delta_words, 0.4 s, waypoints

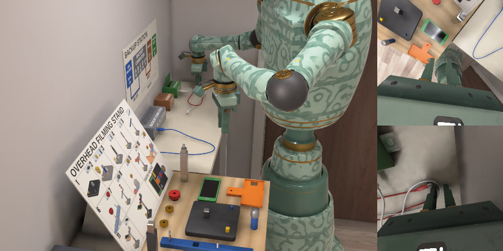R 37 832 1986, 2 99 12, 20 -12 97, 18. L 96 639 1191, 0 100 0, -19 0 98, 28. Base. Camera 846, -1 47 88, 100 1 0

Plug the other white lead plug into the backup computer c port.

R down 2 tipaway 0 close 4 L right 0 B500500500
